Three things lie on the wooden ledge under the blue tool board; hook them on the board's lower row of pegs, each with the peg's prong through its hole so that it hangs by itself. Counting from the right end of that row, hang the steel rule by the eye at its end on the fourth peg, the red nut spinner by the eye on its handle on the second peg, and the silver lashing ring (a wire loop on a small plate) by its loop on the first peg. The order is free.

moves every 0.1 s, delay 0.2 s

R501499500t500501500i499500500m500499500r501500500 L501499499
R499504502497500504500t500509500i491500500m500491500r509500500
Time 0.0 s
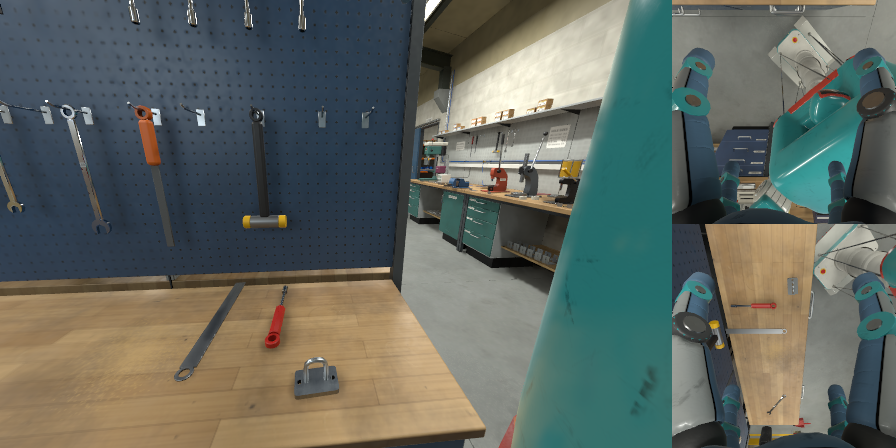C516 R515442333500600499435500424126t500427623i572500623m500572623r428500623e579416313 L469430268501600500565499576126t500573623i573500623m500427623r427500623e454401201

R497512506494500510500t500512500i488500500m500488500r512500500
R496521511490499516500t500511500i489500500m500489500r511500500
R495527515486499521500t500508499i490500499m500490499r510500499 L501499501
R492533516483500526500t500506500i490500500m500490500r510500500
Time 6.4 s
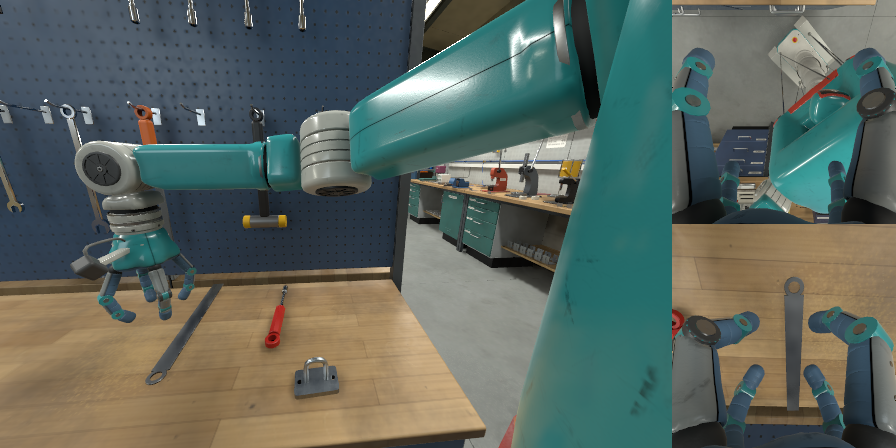C516 R430554327500600500420500560056t500465623i535500623m500535623r465500623e503497329 L469430268501600500565500576126t500573623i573500623m500427623r427500623e455401201

hold
hold
hold
R501499499
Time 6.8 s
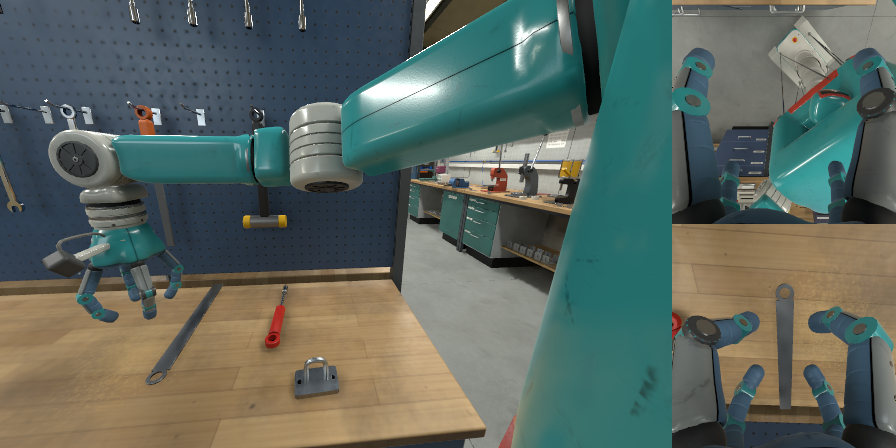C516 R427552325500600500420501559056t500465623i535500623m500535623r465500623e500495326 L469430268501600500565499576126t500573623i573500623m500427623r427500623e455401201

R501503499e501509499 L501503499e489509504
R501511499e501522497 L501511500e479521509
R501521499e500532495 L499520500e476530510
R500525500e500536494 L499524500e477533510
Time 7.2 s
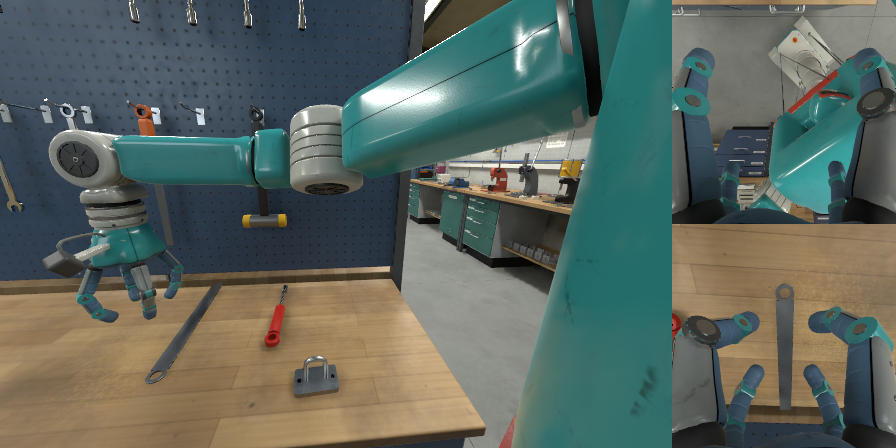C516 R427552325500600500420500559056t500465623i535500623m500535623r465500623e500495326 L469430268501600500565500576126t500573623i573500623m500427623r427500623e453401201

R501525499e500534494 L501524499e481533509
R501520499e500530496 L502520499e487530508
R501518499e499528496 L502518499e491528508
R501517499e499528495 L501518500e491529509
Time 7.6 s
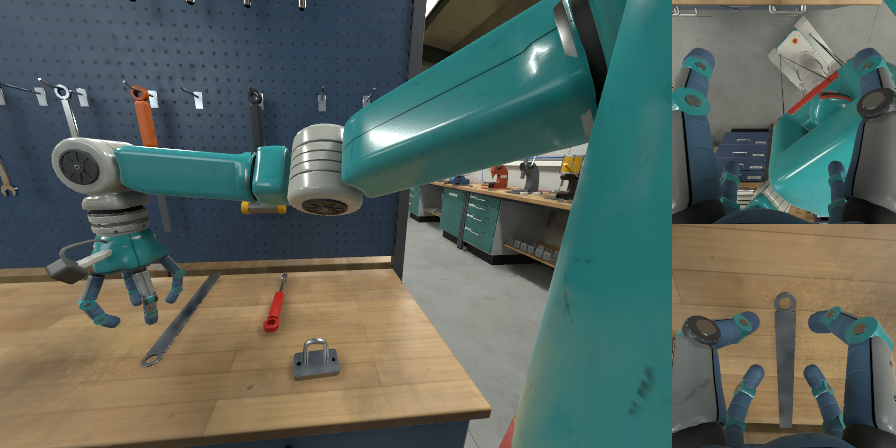C516 R427554324500600499420500560056t500465623i535500623m500535623r465500623e500501324 L469432268501600500565500576126t500573623i573500623m500427623r427500623e443405206

R501514499e499527496 L500514499e493529510
Re498519496 L501506499e497522509
Le499510505
hold
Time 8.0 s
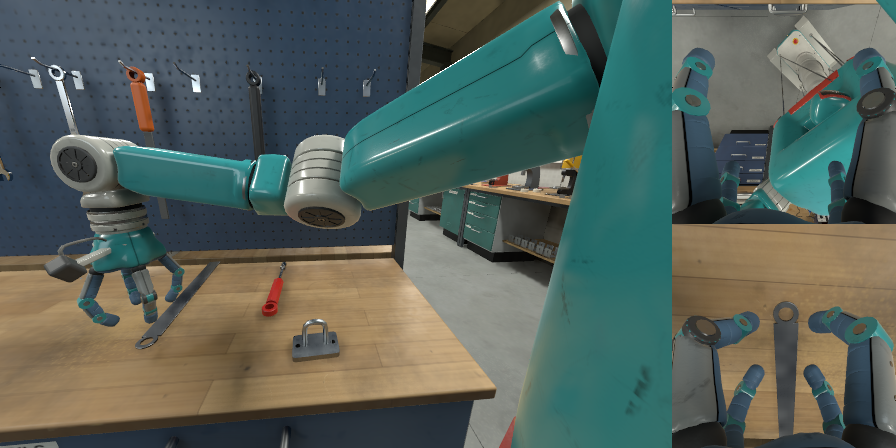C516 R428553324500600499420500560056t500465623i535500623m500535623r465500623e500504322 L469431268501600499565500576126t500573623i573500623m500427623r427500623e440409209

hold
hold
R498507510501499500500
R497514518
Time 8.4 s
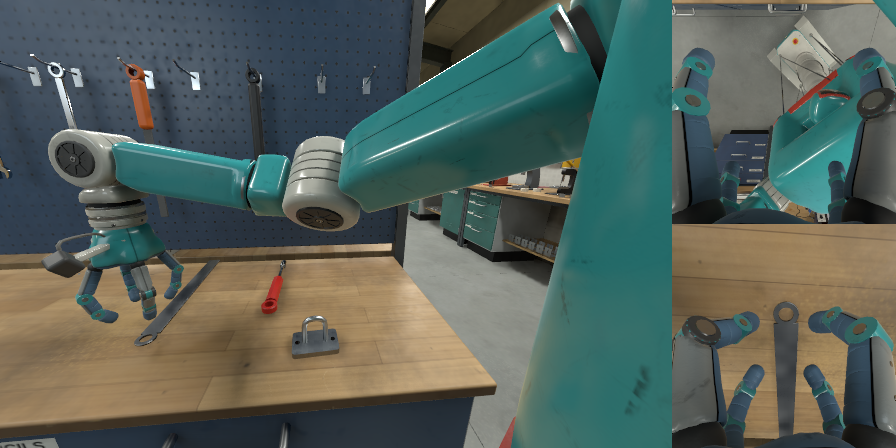C516 R427552324500600500420500560056t500465623i535500623m500535623r465500623e499506321 L469430268501600499565500576126t500573623i573500623m500427623r427500623e440411211

R496517520
R496517517
R498517510
R500516504
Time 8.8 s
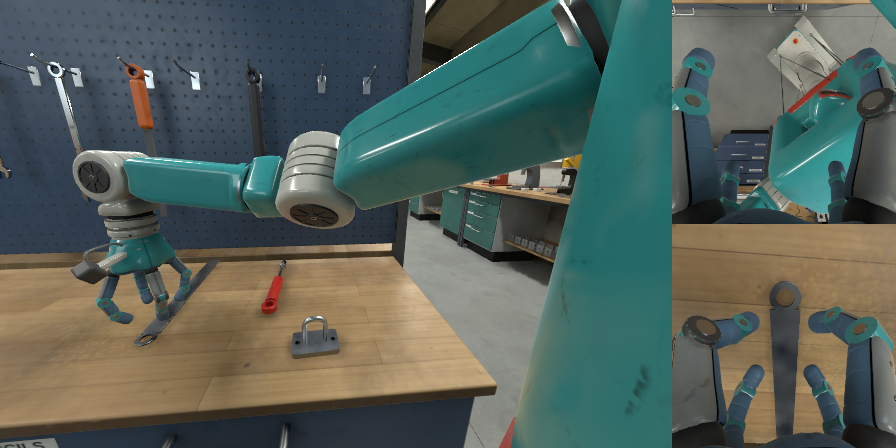C516 R426558331500600500419500559056t500465623i535500623m500535623r465500623e498505320 L469430268501600499565500576126t500573623i573500623m500427623r427500623e440411211

R501513501
R501508500
R501504499
hold
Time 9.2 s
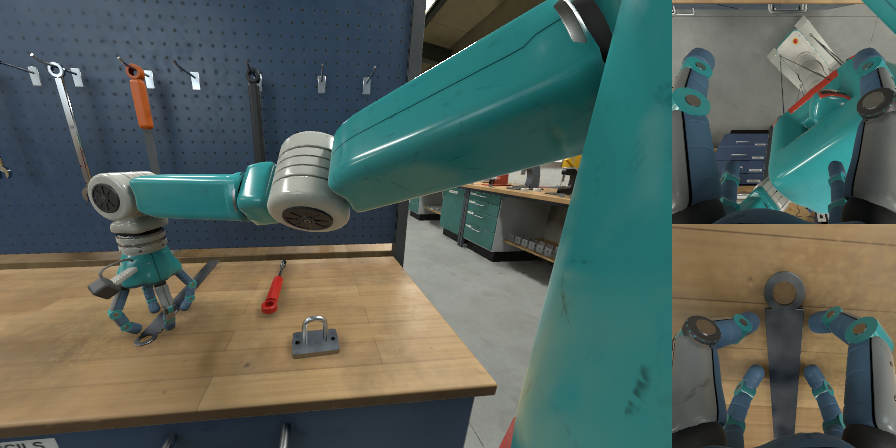C516 R425564334500600500419500559056t500465623i535500623m500535623r465500623e496505318 L469430268501600499565500576126t500573623i573500623m500427623r427500623e440411211

hold
R501504500499500499500i500500501
hold
R501503499499500499500
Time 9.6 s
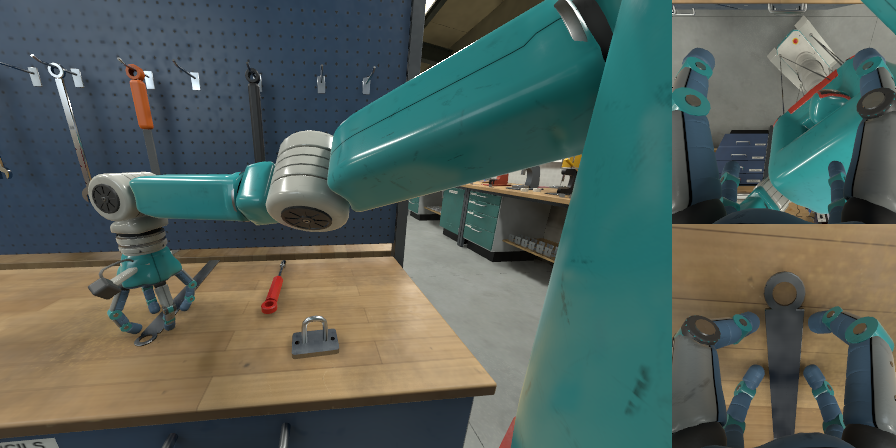C516 R425564334500600500419500559056t500465623i535500623m500535623r465500623e496505318 L469430268501600499565500576126t500573623i573500623m500427623r427500623e439411211

hold
Rm500500501r500500501
Ri501500501
Rt500505500i496500501m500497501r504500501
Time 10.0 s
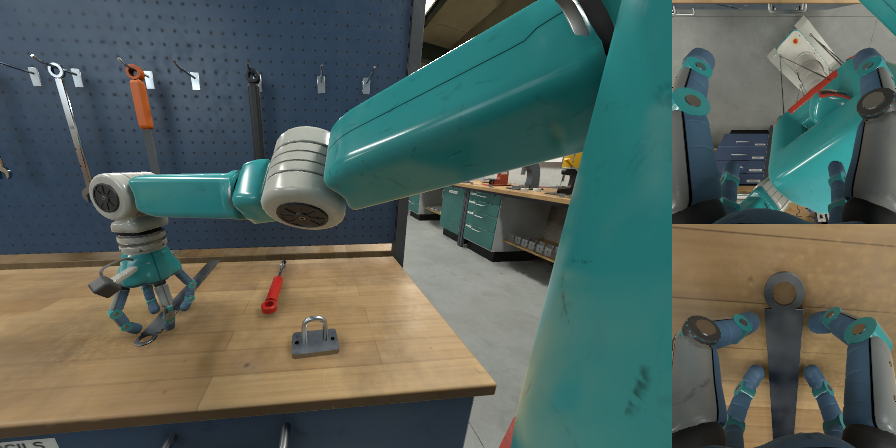C516 R425564334501600499419501558056t500465623i534500623m500535623r465500623e495504317 L469430268501600499565500576126t500573623i573500623m500427623r427500623e439411211

Ri495500500m500495500r505500500
R501504499500500500500t500505500m500495500
Rt500505500i494500500m500495500r506500500
R502504500t500505500i495500500m500495500r505500500
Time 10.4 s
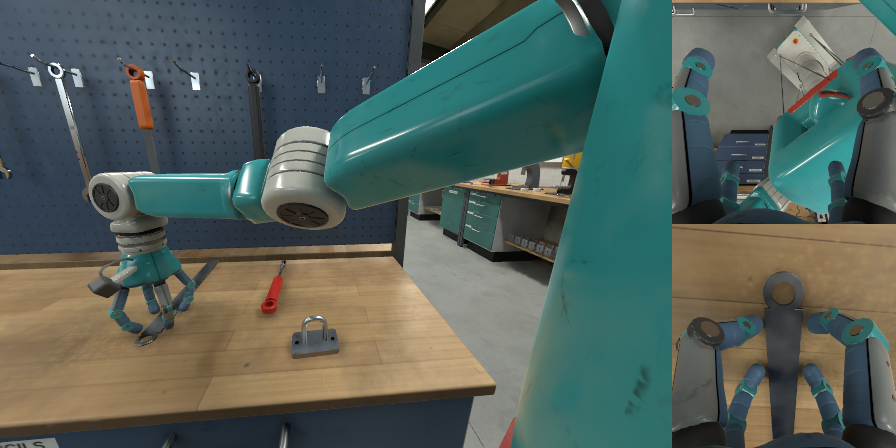C516 R425564334501600499419501558050t500469623i532500623m500532623r467500623e495504317 L469430268501600499565500576126t500573623i573500623m500427623r427500623e439411211

Rt500505500i495500500m500495500r505500500
Rt500505500i495500500m500495500r505500500
Rt500505500i495500500m500495500r505500500
Rt500505500i495500500m500495500r505500500
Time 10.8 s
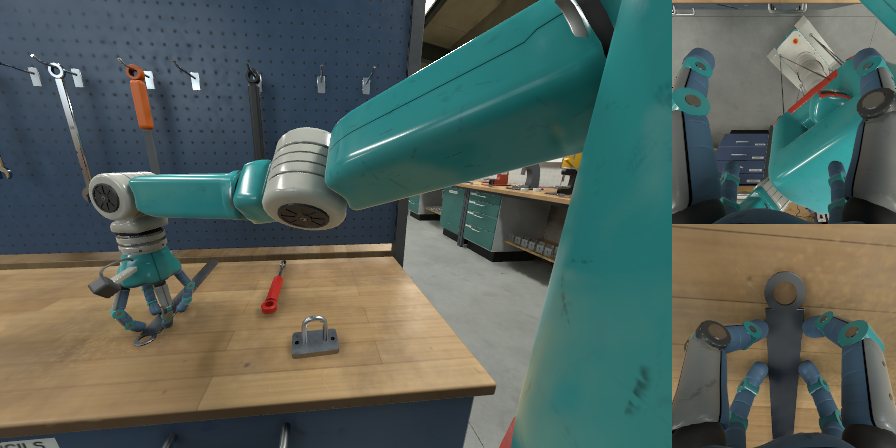C516 R425564334500600499419501558040t500474623i528500623m500527623r471500623e495504317 L469430268501600499565500576126t500573623i573500623m500427623r427500623e439411211

Rt500506500i495500500m500495500r505500500
Rt500506500i494500500m500495500r505500500
Rt500507500i499500500m500499500r506500500
R502504500t500508499i499500499r501500499
R502504500t500507497i491500497m500492497r508500497
R501504500t500513493i481500492m500482492r516500492
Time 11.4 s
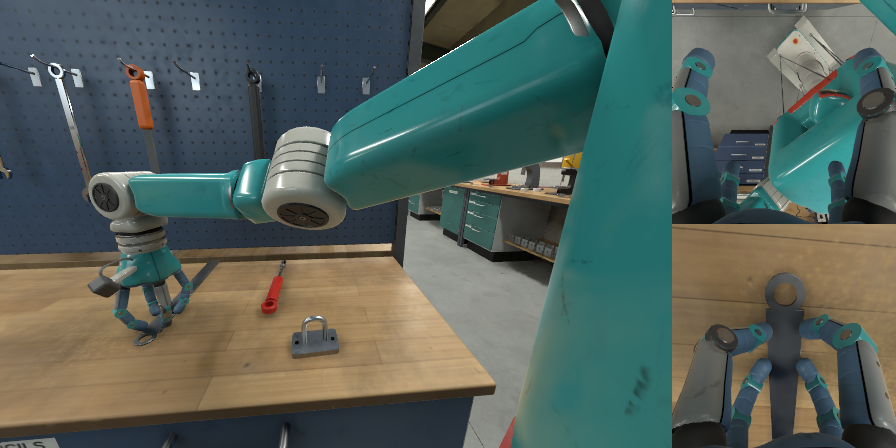C516 R425564334500600499419501558034t500478625i526500624m500525624r475500624e495504317 L469430268501600499565500576126t500573623i573500623m500427623r427500623e439411211

Rt500519490i473500487m500473487r525500488
Rt500520490i471500486m500472486r526500487
hold
R501503500
R501501500
R501498499
R502494494
